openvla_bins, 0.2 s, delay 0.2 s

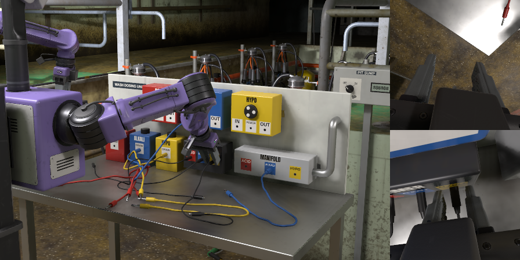R 60 104 1963, 30 69 66, 85 12 -51, 30. L -481 -109 2003, -14 96 23, -12 21 -97, 54. Base. Camera 610, 0 -98 -22

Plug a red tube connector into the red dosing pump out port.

126 125 124 128 128 128 82 155 150 111 124 167 127 75 128 128 128
